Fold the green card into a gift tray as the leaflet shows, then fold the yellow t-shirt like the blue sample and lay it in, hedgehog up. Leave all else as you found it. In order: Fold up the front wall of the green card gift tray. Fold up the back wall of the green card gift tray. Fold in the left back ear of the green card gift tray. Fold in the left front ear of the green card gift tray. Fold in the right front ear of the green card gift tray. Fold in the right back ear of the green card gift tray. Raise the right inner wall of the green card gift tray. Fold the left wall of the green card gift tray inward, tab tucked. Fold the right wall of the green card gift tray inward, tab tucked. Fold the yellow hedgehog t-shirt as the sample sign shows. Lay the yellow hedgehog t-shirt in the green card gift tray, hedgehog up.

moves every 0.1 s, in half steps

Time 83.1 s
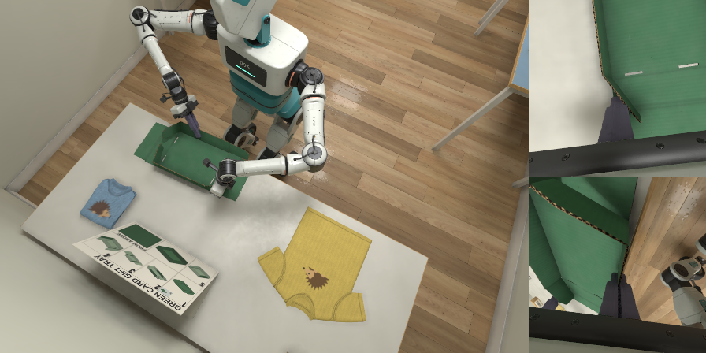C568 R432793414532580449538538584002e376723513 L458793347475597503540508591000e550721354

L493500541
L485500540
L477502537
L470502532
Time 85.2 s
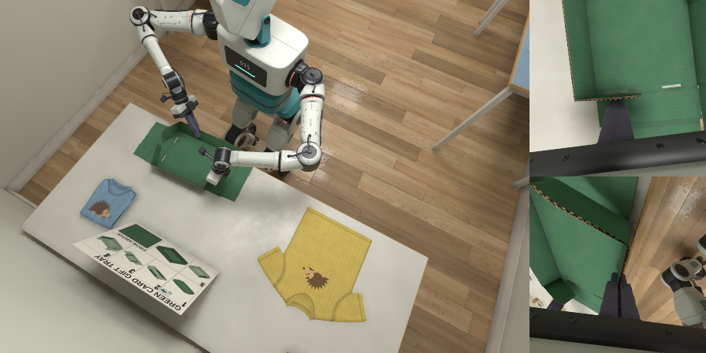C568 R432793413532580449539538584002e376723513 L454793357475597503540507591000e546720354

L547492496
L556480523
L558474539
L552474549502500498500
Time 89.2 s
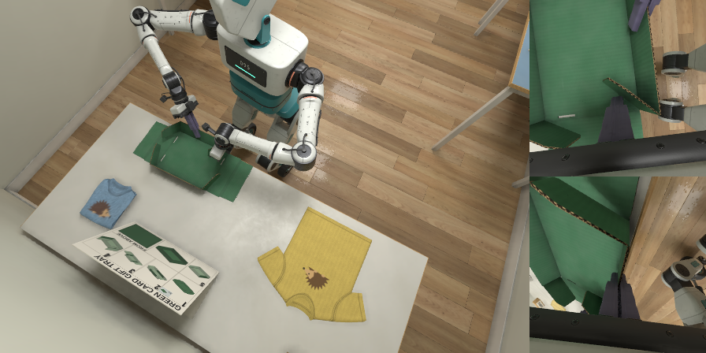C568 R431793413532580449540538584002e376723513 L456794388479597510542500591000e539719355

L486500514
hold
hold
hold
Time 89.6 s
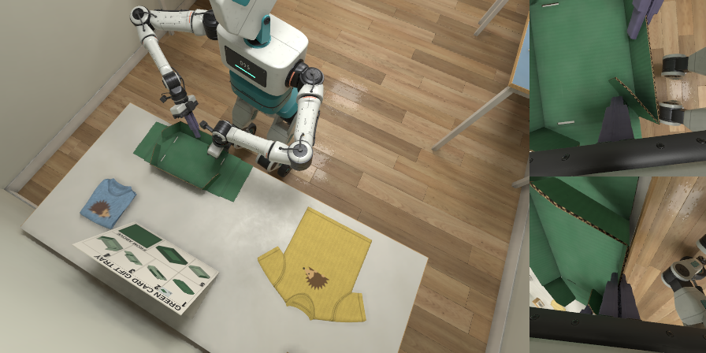C568 R432793413532580449539538584002e376723513 L454794390479597510542500591000e537720355

L518500486
L536500472
L552500470
L557500479
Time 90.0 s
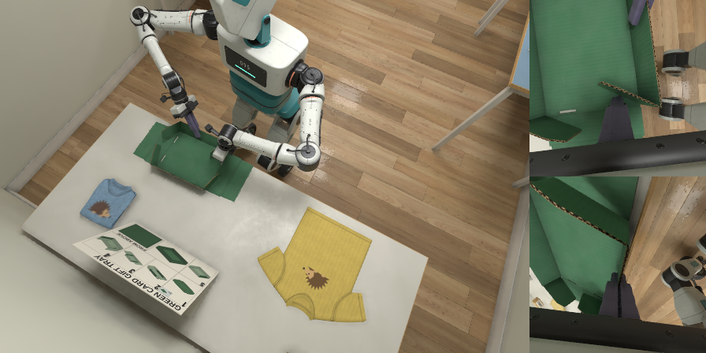C568 R432793414532580449539538584002e376723513 L461794385478597510542500591000e546720354

L556500491
L553500497
L555496481505500507500
L560490459510502517500
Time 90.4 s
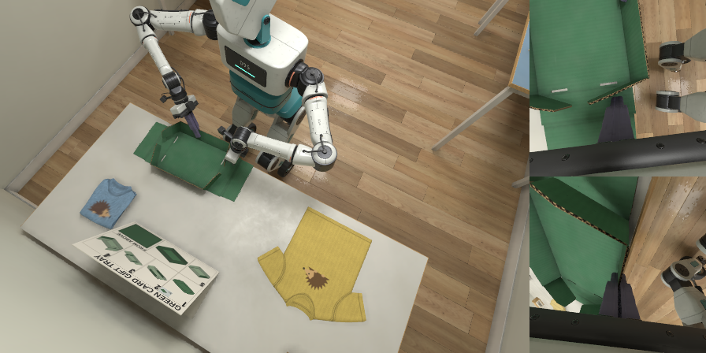C568 R432793414532580449539538584002e376723513 L473793383476596511542500591000e561720355

L561486449511502522500
L559486447509502521500
L559486447510502519500
L559488449511502522500
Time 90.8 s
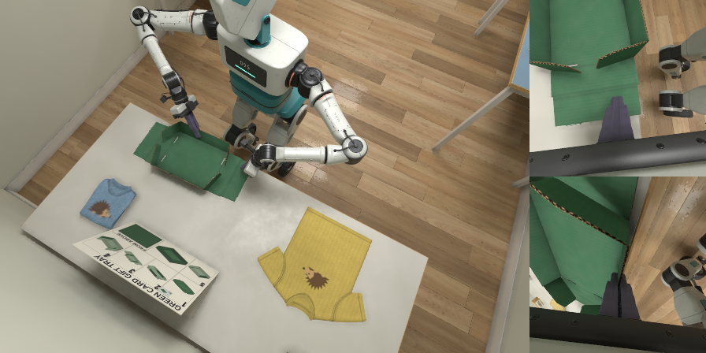C568 R432793414532580449539538584002e376723513 L486790371461590519543500590000e587721364

L551498462513502524500
L545508475515504528500
R500502502 L541512481514504530500
R500498500 L541514481514502530500
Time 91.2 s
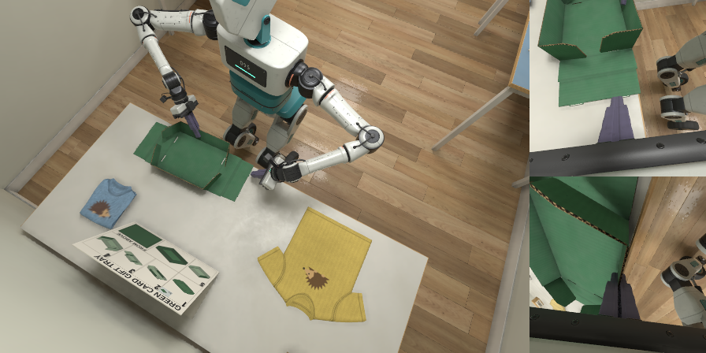C568 R432793414532580449539538584002e376723513 L497791365444577529545499589000e602722374

R501492492502500496500 L541522481513502528500
R500484484501502492500 L538526483509502523500
R501482480501504492500 L524518489504502513500
R501482480499504492500
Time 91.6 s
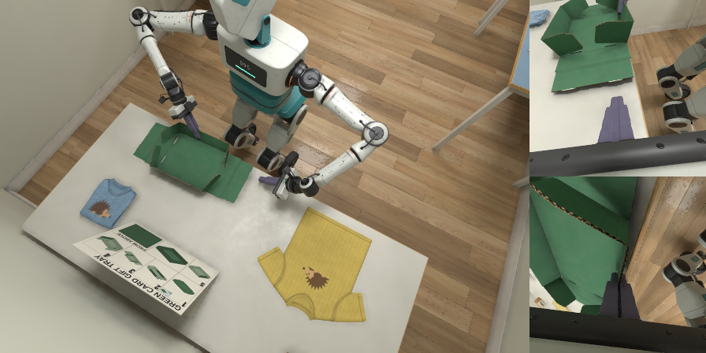C568 R432791411535579450542535584002e376722511 L504795361432565535546500589000e606722378

R501482480499502490500 L500500502500500500500
R502482480500502488500 L496500503
R502482480499502490500 L480502512
R502484482499502492500e500492488 L463502522
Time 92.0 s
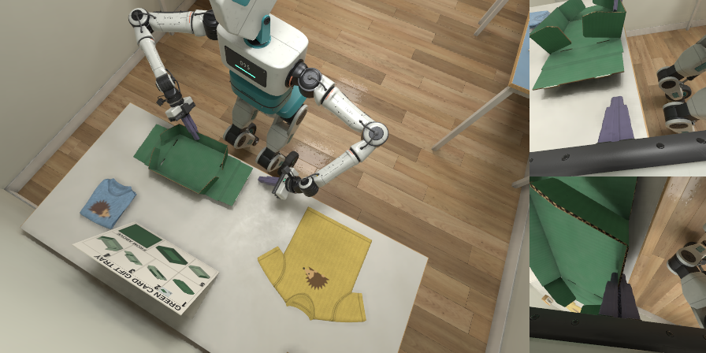C568 R432787407540577449546531583002e376722509 L503795362432565535546500589000e606722378

R499490490499502494500 L455502525
L453500522
R500500500 L455500523
L457502523e476502479
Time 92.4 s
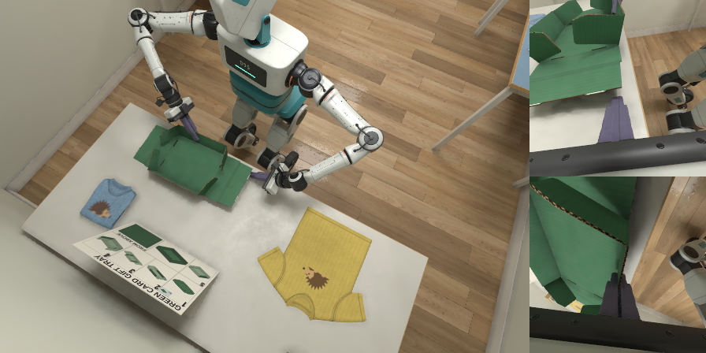C568 R432786405541576449547531583002e376721508 L493795367432565535546500589000e602724374

L474502513
L492500503500500500500
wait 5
R502500500
hold
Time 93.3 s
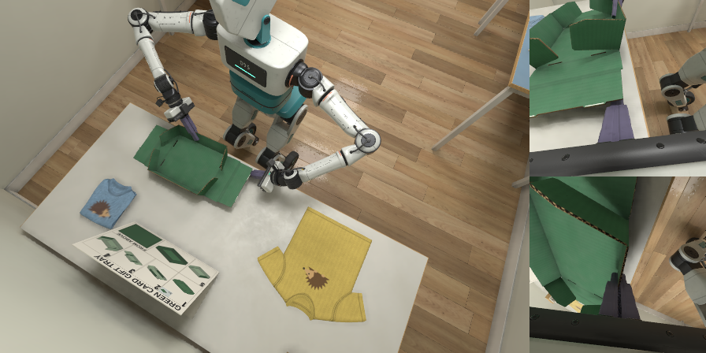C568 R432786405541576449547531583002e376721508 L489796369432565535546500589000e599724372

hold
hold
R502506500502500500500
R502512498504500502500
R502514498505500505500
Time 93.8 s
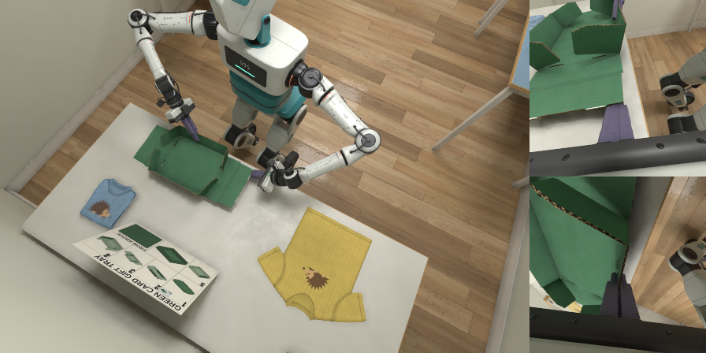C568 R433787405540577450547530583002e376721507 L489796369432565535546500589000e599724372

R502514498505500505500
R502516500505500505500
R500516500505500505500 L500498502
R502516498505500505500 L500494500
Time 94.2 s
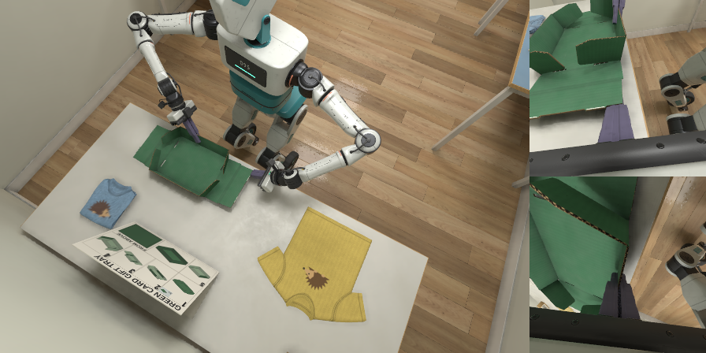C568 R433790405537580453546528584002e376721503 L489795369432565535546500589000e600724372

R502516498505500507500 L500488500
R502516500505500507500 L498482502
R500514500505500507500 L494476503
R500510500505500505500 L490472503
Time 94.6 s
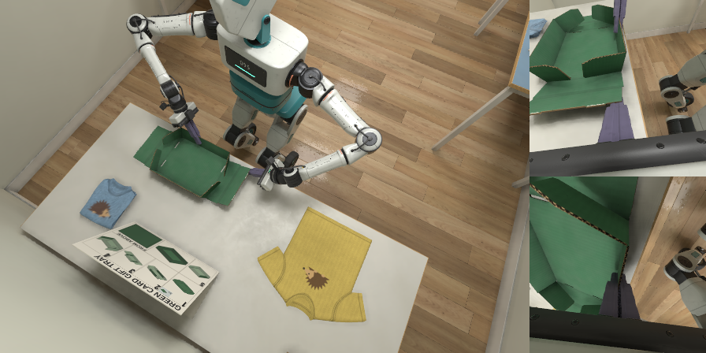C568 R434793405534583455545528585002e376721500 L488791370432565535546500589000e600723373

L487472504
L485472508
L485474508
L489484505
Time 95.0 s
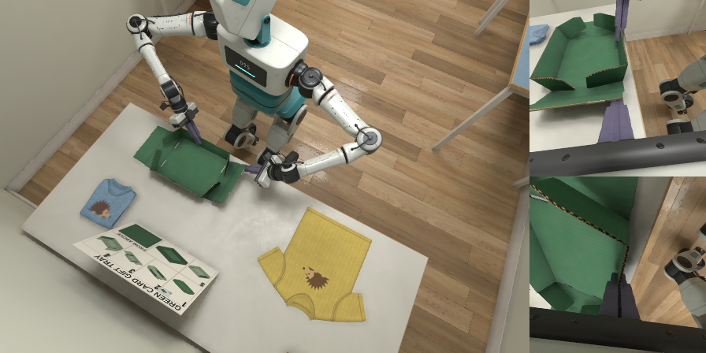C568 R434793404534583455545527585002e376721499 L486786371433565535546500589000e600722372

L496494501
hold
hold
L489488507
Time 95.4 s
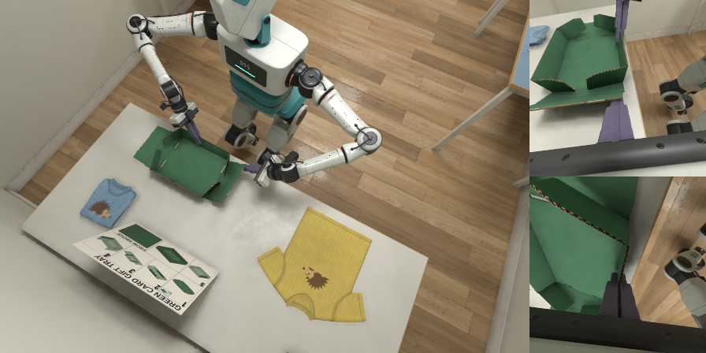C568 R434793404534583455545527585002e376721499 L485785371433565535546500589000e599722372

L478474511
L470470514
L468472516
L466476518
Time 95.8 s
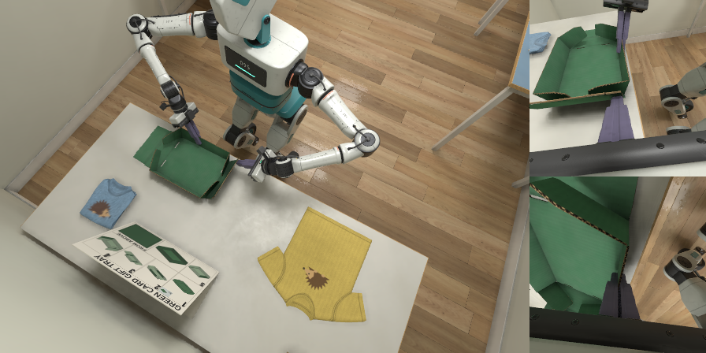C568 R434793404534583455545527585002e376721499 L479779375433565535546500589000e597722370

L463480520
L461484521
L461488519
L464492518
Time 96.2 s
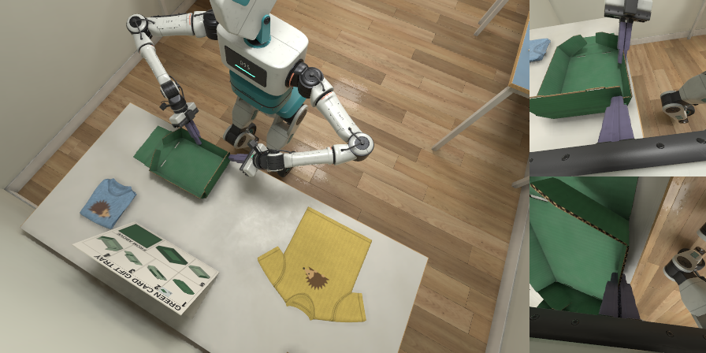C568 R434793404534583455545527585002e376721499 L471776379433565535546500589000e591722366

L466496516
L470500514
L474502513
L485502508
